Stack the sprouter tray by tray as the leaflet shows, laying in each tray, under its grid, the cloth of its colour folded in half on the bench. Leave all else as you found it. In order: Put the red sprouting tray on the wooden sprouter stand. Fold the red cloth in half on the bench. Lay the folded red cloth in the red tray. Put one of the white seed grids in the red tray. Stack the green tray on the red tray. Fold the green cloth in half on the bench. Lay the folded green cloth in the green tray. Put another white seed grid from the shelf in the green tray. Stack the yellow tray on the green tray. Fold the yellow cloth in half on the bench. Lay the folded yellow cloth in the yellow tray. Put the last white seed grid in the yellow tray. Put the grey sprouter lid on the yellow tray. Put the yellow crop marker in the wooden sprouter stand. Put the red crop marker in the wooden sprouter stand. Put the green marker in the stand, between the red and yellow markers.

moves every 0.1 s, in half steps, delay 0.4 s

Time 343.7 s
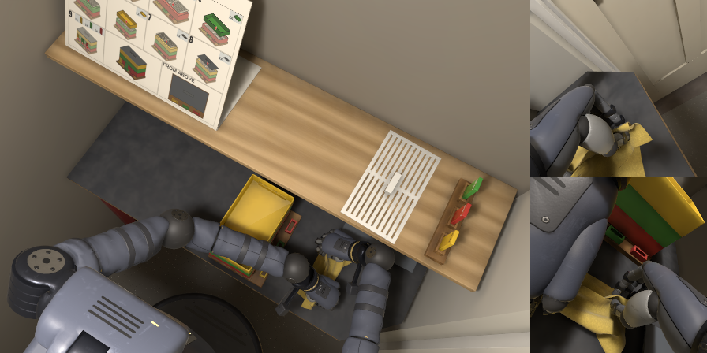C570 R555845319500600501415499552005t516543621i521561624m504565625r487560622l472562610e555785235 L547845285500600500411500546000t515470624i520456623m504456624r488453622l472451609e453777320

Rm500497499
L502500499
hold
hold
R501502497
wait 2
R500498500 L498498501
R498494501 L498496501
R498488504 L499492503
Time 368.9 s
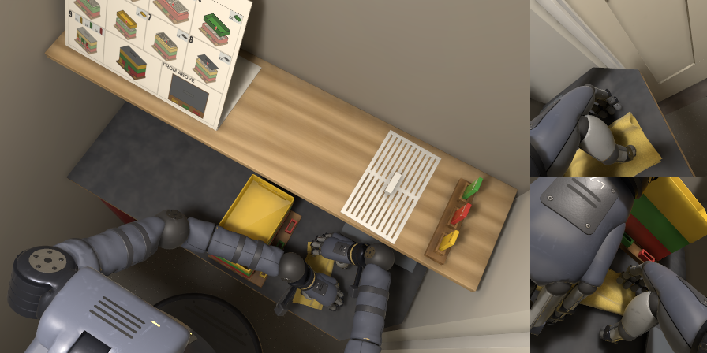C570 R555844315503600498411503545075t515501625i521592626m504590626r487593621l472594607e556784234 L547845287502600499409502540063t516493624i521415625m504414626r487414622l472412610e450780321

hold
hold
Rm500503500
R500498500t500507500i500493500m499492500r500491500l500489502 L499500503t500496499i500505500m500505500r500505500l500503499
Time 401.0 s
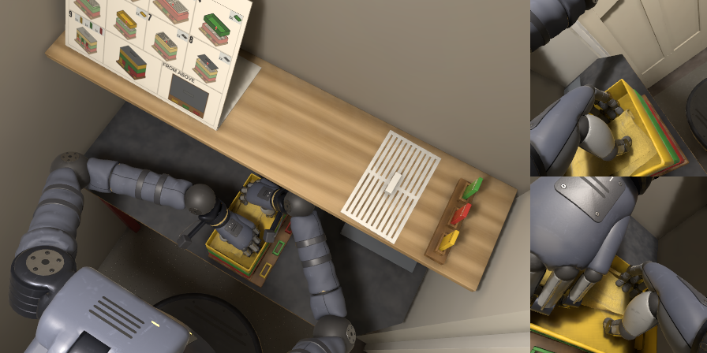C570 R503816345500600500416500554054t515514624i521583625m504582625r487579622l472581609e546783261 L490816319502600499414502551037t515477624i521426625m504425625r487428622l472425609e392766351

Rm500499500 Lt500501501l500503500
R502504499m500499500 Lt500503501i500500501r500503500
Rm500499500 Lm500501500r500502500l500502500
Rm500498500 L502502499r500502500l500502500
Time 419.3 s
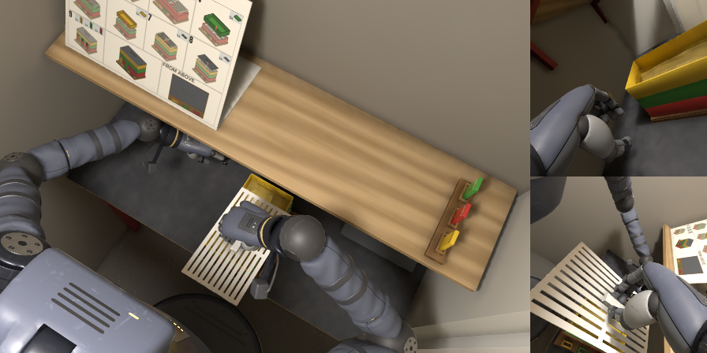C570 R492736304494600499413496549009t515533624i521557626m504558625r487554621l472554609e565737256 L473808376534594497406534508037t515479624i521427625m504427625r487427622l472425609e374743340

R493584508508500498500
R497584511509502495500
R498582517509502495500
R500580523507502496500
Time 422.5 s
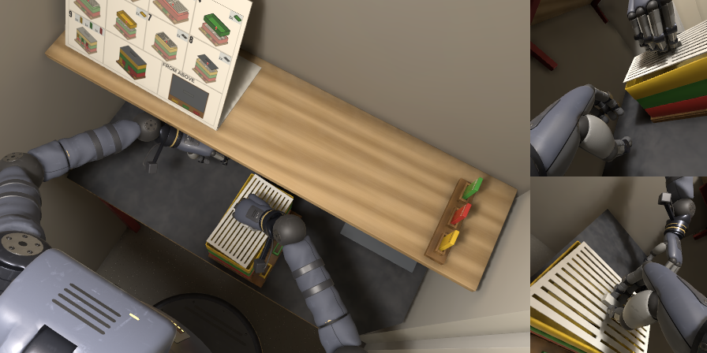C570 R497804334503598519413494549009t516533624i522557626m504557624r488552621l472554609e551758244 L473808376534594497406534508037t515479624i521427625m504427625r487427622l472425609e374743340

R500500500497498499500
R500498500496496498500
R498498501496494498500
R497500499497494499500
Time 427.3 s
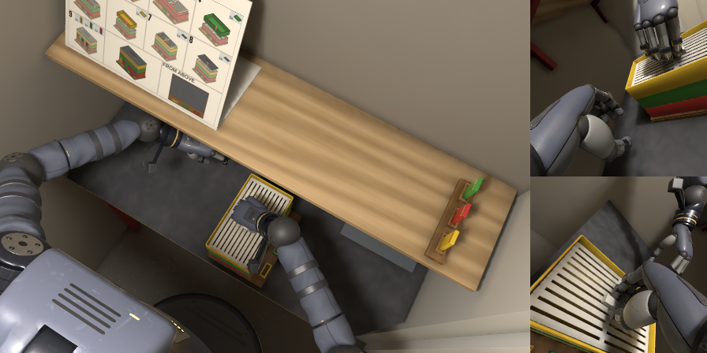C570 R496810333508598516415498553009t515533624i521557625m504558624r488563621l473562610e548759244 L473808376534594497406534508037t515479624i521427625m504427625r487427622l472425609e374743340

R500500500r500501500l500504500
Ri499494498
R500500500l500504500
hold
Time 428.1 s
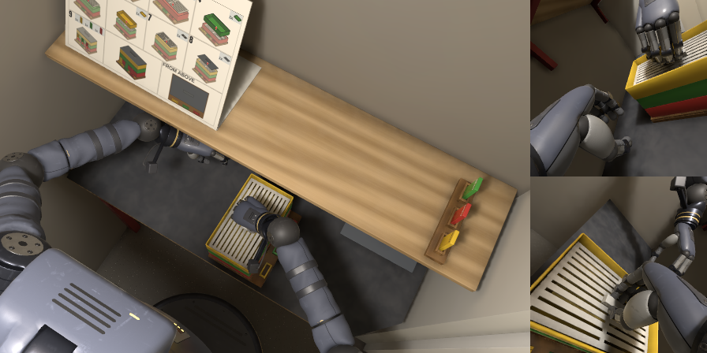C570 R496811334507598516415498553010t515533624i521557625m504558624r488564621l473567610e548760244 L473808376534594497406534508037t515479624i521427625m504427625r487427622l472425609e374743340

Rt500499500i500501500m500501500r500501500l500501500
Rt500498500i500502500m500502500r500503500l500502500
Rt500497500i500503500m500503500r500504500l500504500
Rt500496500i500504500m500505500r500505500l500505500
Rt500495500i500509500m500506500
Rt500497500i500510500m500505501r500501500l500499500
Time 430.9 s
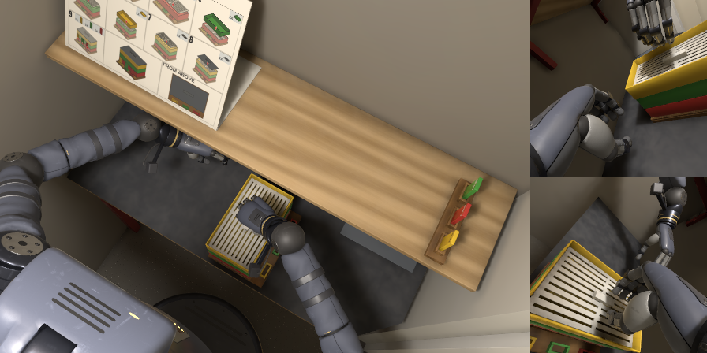C570 R500801331509598518420496560027t515526624i521568625m504567625r487568621l473570610e552758239 L473808376534594497406534508037t515479624i521427625m504427625r487427622l472425609e374743340

R567510491501532502500
R565514492503532501500
R565516492502534499500
R562516492502534499500
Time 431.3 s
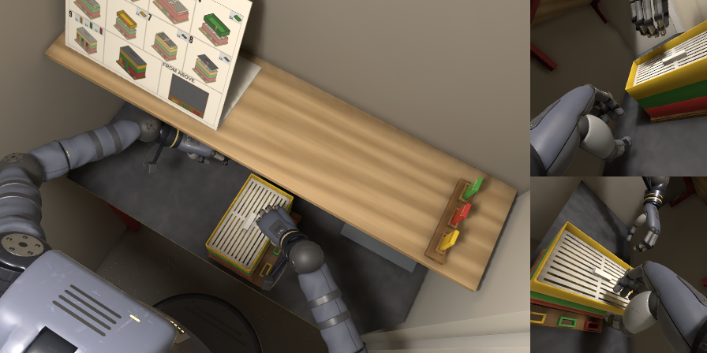C570 R515799325511597520433492574034t515522624i521571625m504571625r487572621l473574610e557755226 L473808376534594497406534509037t515479624i521427625m504427625r487427622l472425609e374743340

R563518493503532501500
R564520495501532502500
R567520496500532500500
R568522498500532500500
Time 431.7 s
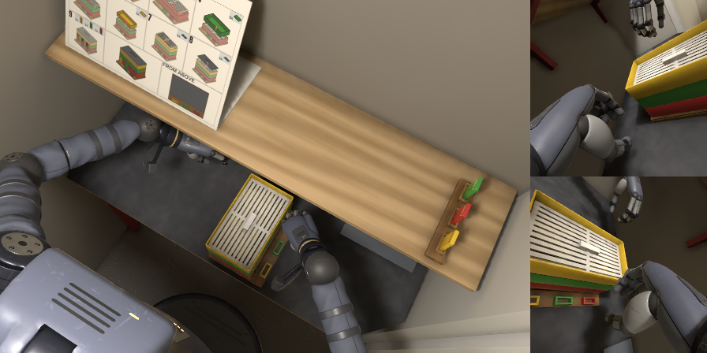C570 R529802323515597518453491588034t515522624i521572625m504571625r487572621l473574610e557755218 L473808376534594497406534508037t515479624i521427625m504427625r487427622l472425609e374743340

R571524498499532498500
R574528504499532498500
R577532509497532499500
R579536512497532499500
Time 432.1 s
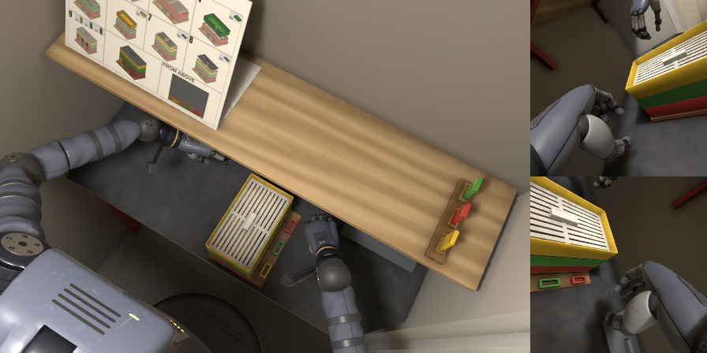C570 R541806322517597515473490596034t515522624i521572625m504571625r487572621l473574610e554756213 L473808376534594497406534508037t515479624i521427625m504427625r487427622l472425609e374743340

R578536515497532499500
R579538517499532498500
R578538519499532498500
R576538523497532499500
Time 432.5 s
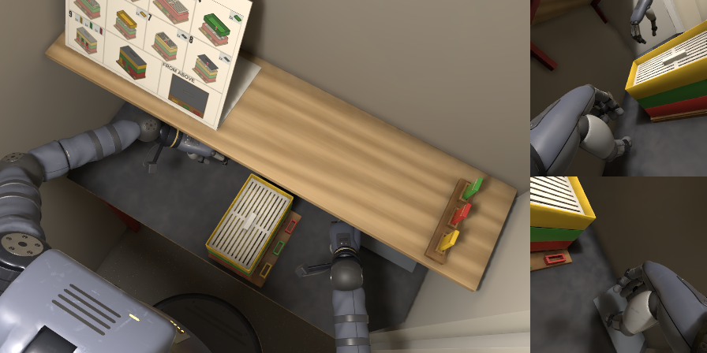C570 R559812322520597509499491600034t515522624i521572625m504571625r487572621l473574610e551759215 L473808376534594497406534508037t515479624i521427625m504427625r487427622l472425609e374743340

R576538528494530501500
R575540533492528502500
R572540537494526501500
R557534531496520500500
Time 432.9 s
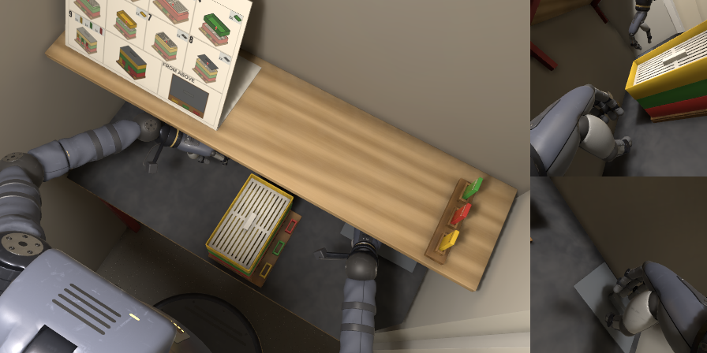C570 R576821325522598502523493597034t515522624i521572625m504571625r487572621l473574610e548762223 L473808376534594497406534508037t515479624i521427625m504427625r487427622l472425609e374743340

R541522523496514500500
R520510511
hold
hold
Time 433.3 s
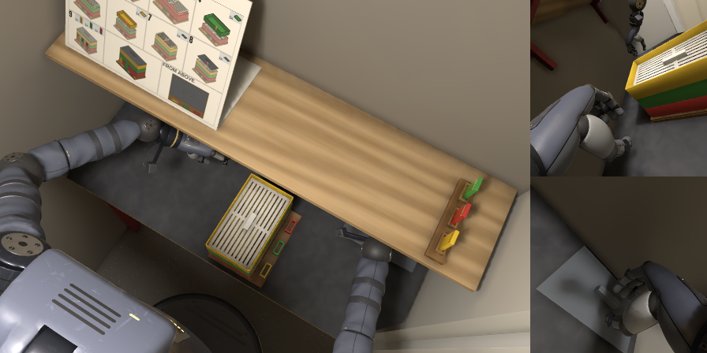C570 R592829332519598493543498590034t515522624i521572625m504571625r487572621l473574610e546761241 L473808376534594497406534508037t515479624i521427625m504427625r487427622l472425609e374743340

hold
R501506502
R502512503
R502520503
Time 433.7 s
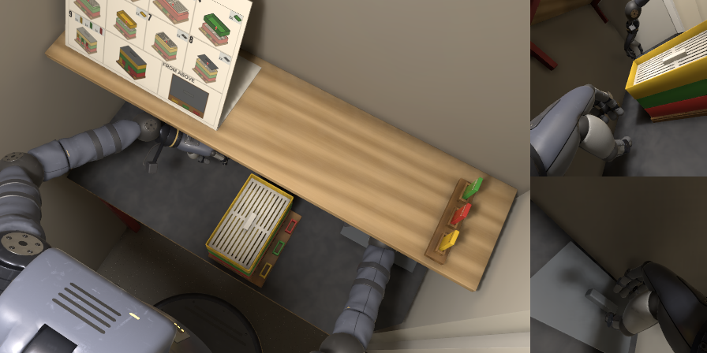C570 R598833335518598490549500587034t515522624i521572625m504571625r487572621l473574610e546759250 L473808376534594497406534508037t515479624i521427625m504427625r487427622l472425609e374743340

R501526502
R501528502
R501528502
R501524502
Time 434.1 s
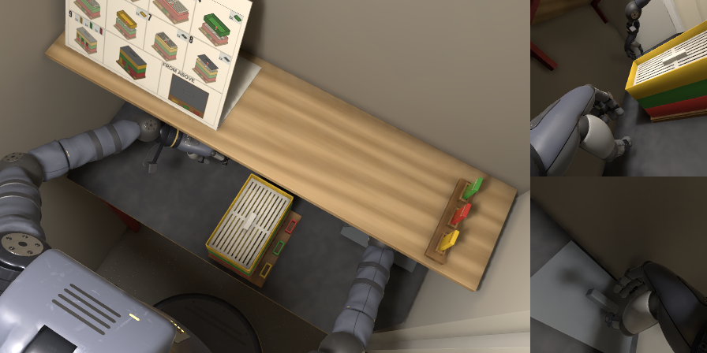C570 R598834335518598490549500587034t515522624i521572625m504571625r487572621l473574610e546759251 L473808376534594497406534508037t515479624i521427625m504427625r487427622l472425609e374743340

R500516500
hold
R500502500
hold
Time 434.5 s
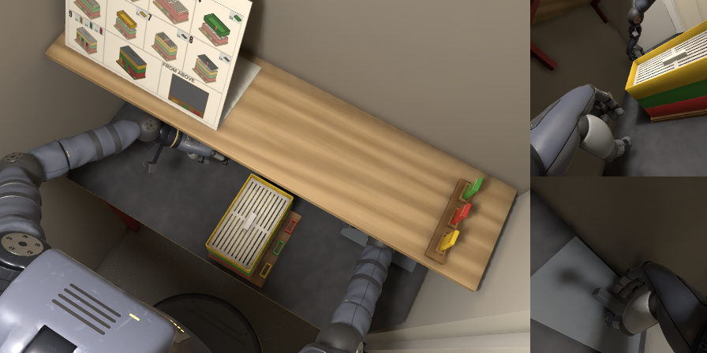C570 R598840335518598490549500587034t515522624i521572625m504571625r487572621l473574610e545757255 L473808376534594497406534508037t515479624i521427625m504427625r487427622l472425609e374743340

R500500500
Rt501508500i500496500m500495500
Rt500510500i501494500m500493498
Rt501516497i501491498m500492497
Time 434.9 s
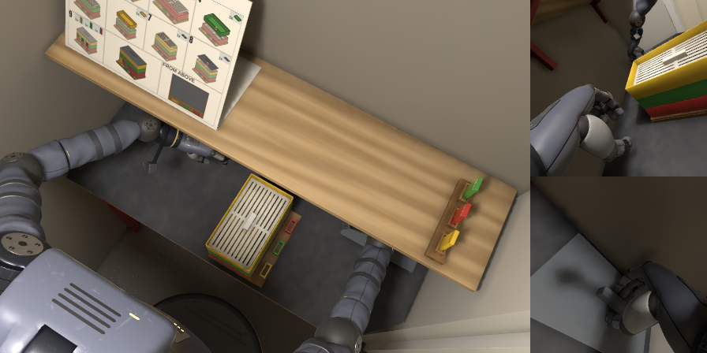C570 R598842336519598490549500587034t515522624i521572625m504571625r487572621l473574610e544757258 L473808376534594497406534508037t515479624i521427625m504427625r487427622l472425609e374743340

Rt502516496i501491498m500492497
Rt503516496i500492498m500492497
Rt502516495i500492497m500492496
Rt501516494
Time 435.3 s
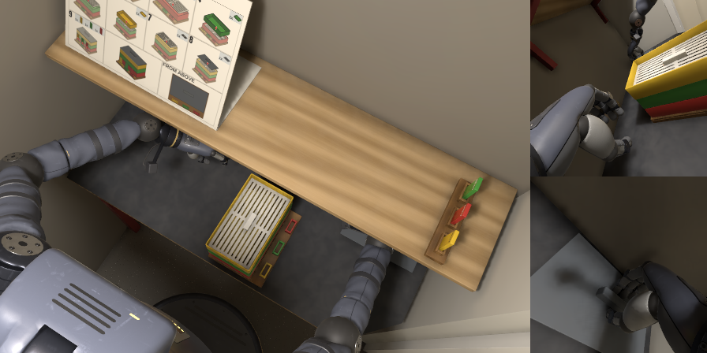C570 R598842336519598490549500587022t516529624i521567625m504566624r487572621l473574610e544757258 L473808376534594497406534508037t515479624i521427625m504427625r487427622l472425609e374743340

Rt500517494i499492497
hold
hold
R500492500
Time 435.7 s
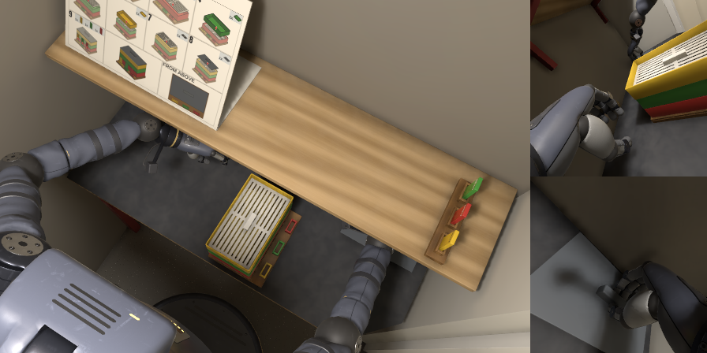C570 R598842336519598490549500587011t517536623i522563624m504562623r487572621l473574610e544757258 L473808376534594497406534508037t515479624i521427625m504427625r487427622l472425609e374743340

R499484498
R496476498
R493472495
R490470490500498500500
R485474486500496500500
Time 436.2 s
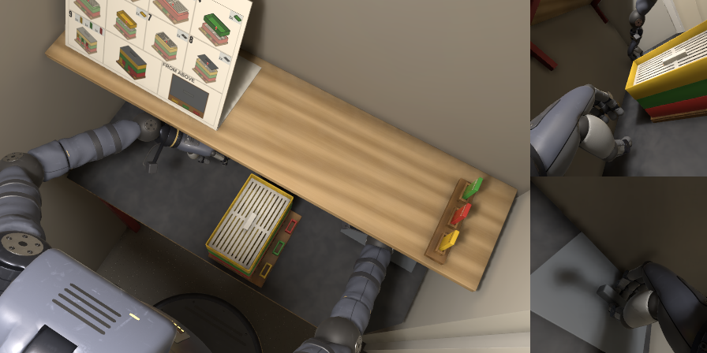C570 R598842336518598490549500587011t516537623i522563624m504563622r487572621l473574610e544757257 L473808376534594497406534508037t515479624i521427625m504427625r487427622l472425609e374743340

R481478483500496500500
R481482483500496500500
R484486484
R489492488500498500500
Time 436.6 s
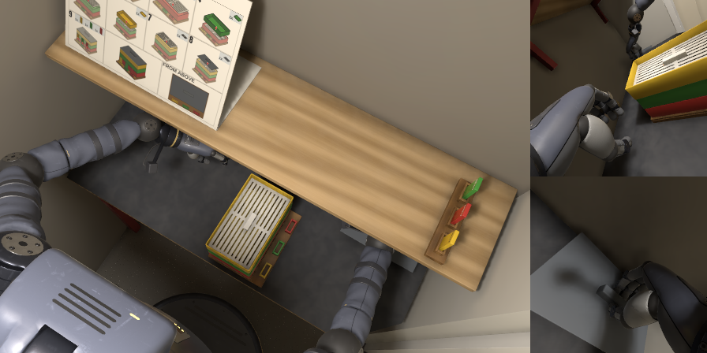C570 R597836334519598490548500588011t516537623i522563624m504563622r487572621l473574610e545759251 L473808376534594497406534508037t515479624i521427625m504427625r487427622l472425609e374743340

R494496494
R499498498
hold
hold
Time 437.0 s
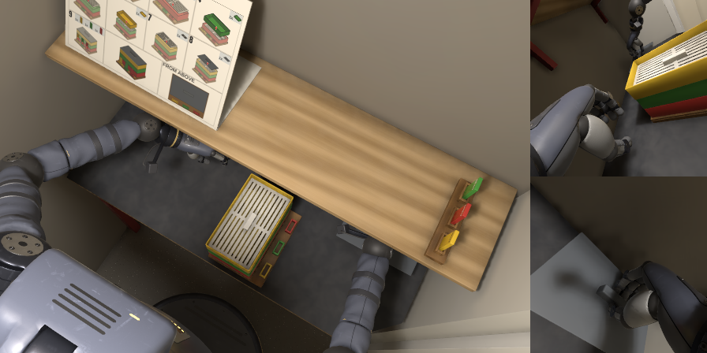C570 R593832331519598490546500589011t516537623i522563624m504563622r487572621l473574610e545762243 L473808376534594497406534508037t515479624i521427625m504427625r487427622l472425609e374743340

R488490491501494502500
R476480482501488502500
R460472470498484501500
R449464465500478500500
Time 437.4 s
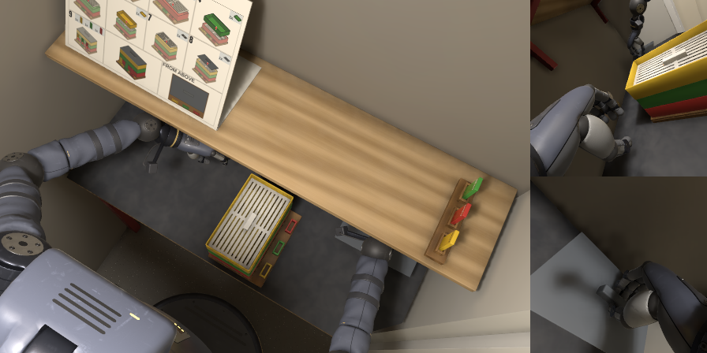C570 R592832330519598491546500589011t516537623i522563624m504563622r487572621l473574610e545762241 L473808376534594497406534508037t515479624i521427625m504427625r487427622l472425609e374743340

R444460463500474500500
R444460468498472501500
R447462473498470501500
R451462475501470502500
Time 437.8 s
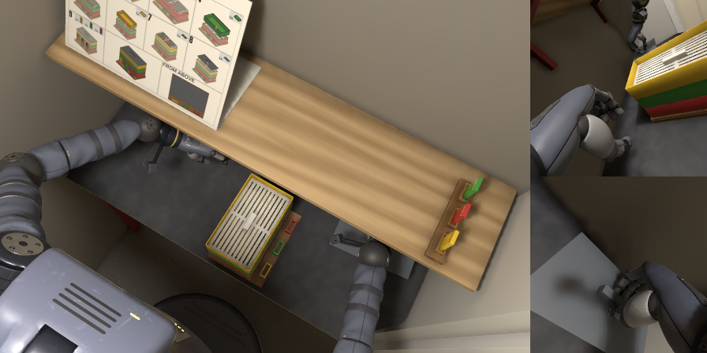C570 R586828326519598492537500593011t516537623i522563624m504563622r487572621l473574610e546763234 L473808376534594497406534508037t515479624i521427625m504427625r487427622l472425609e374743340

R454462476501470502500
R455464478500468500500
R456466479498468501500
R456466484498470501500
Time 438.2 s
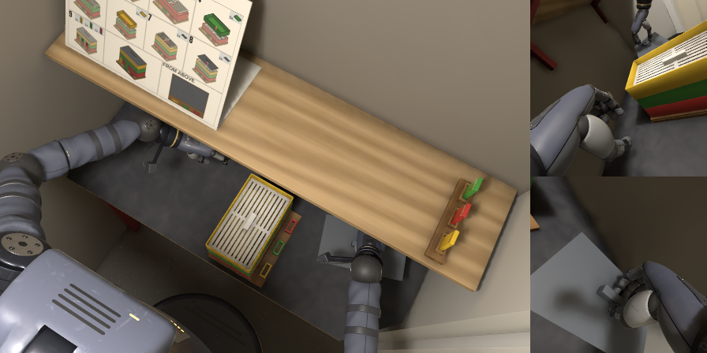C570 R575819319521598496516500599011t516537623i522563624m504563622r487572621l473574610e549761220 L473808376534594497406534508037t515479624i521427625m504427625r487427622l472425609e374743340

R458468487500470500500
R455470489501468502500
R455472494501470502500
R455474498500470500500
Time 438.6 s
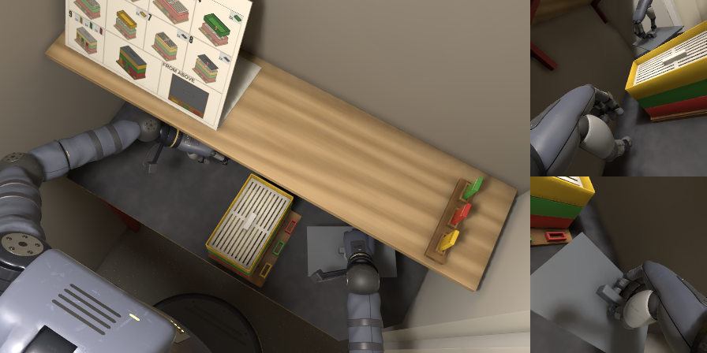C570 R565812315521598501493500600011t516537623i522563624m504563622r487572621l473574610e555756212 L473808376534594497406534508037t515479624i521427625m504427625r487427622l472425609e374743340

R453476499498470501500
R453476499498468501500
R454476501500468500500
R451476503501470502500
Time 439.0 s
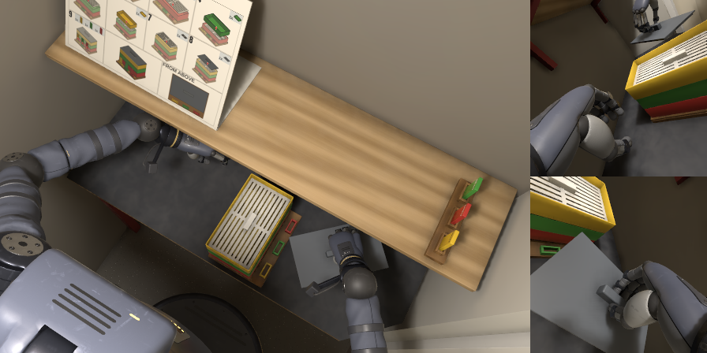C570 R555806313520598506471500596011t516537623i522563624m504563622r487572621l473574610e560750209 L473808376534594497406534508037t515479624i521427625m504427625r487427622l472425609e374743340

R449478504501470502500
R447482505500470500500
R446488506500470500500
R443492510500470500500
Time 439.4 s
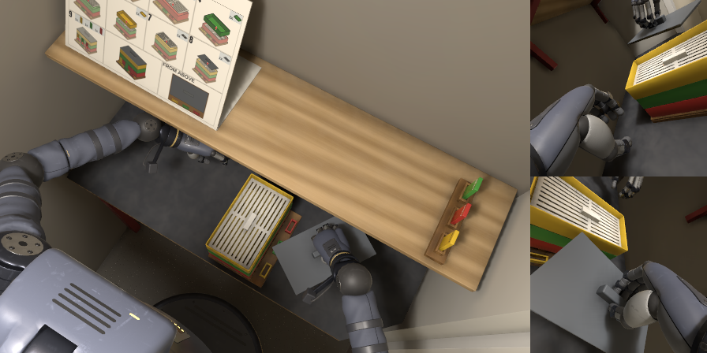C570 R545801313518598510449500586011t516537623i522563624m504563622r487572621l473574610e563747210 L473808376534594497406534508037t515479624i521427625m504427625r487427622l472425609e374743340

R437496516498472501500
R430500522498474501500
R429502529500478500500
R430502534501480502500
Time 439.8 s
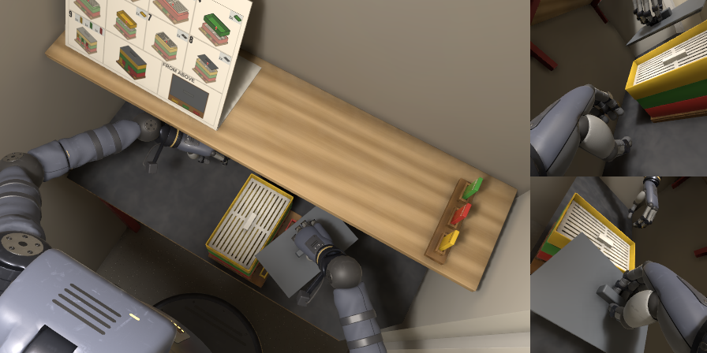C570 R534797315516598514431500573011t516537623i522563624m504563622r487572621l473574610e564747215 L473808376534594497406534508037t515479624i521427625m504427625r487427622l472425609e374743340

R432502537501480502500
R434504538500480500500
R436508542500486500500
R439510542
